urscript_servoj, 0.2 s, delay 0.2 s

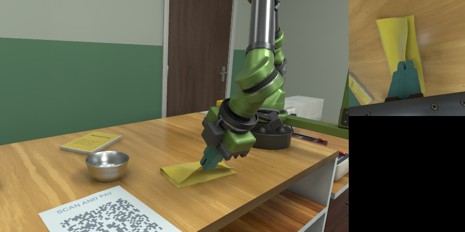R joints -19 34 11 109 -54 75 42, 333 78 39, -11 -51 -85, 17 84 -52, 2. Camera 731 423 264, -63 -74 -24, -76 65 3
servoj([-0.3339, 0.6020, 0.1895, 1.9080, -0.9430, 1.3063, 0.7331])
rq_move(250)

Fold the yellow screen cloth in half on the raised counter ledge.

servoj([-0.3922, 0.6862, 0.1726, 1.8502, -0.9765, 1.3466, 0.7759])
rq_move(220)
